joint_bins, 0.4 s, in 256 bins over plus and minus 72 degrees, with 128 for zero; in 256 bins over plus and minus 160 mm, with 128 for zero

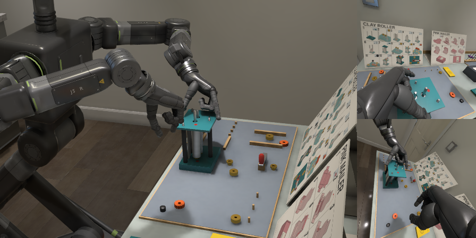R joints 119 63 -101 104 110 -61 -11, 482 -238 244, 0 0 -100, 64 76 0, 11, tips 15 28 124, 15 66 125, 7 43 74, -10 40 66, -21 40 59. L joints 82 44 -81 118 48 -50 103, 491 9 167, 1 -70 -71, -100 -4 2, 72, tips 15 12 123, 15 -106 124, 6 -43 74, -10 -40 65, -22 -39 58. Torso joints 251. Base. Camera 895 -1253 821, -31 84 -45, 94 32 -6

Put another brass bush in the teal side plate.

125 121 128 125 128 132 127 48 128 124 128 128 131 128 128 128 128 128 128 128 128 128 128 131 130 128 127 135 129 121 192 128 128 128 128 128 128 128 128 129 128 128 129 128 128 128 129 128 128 128
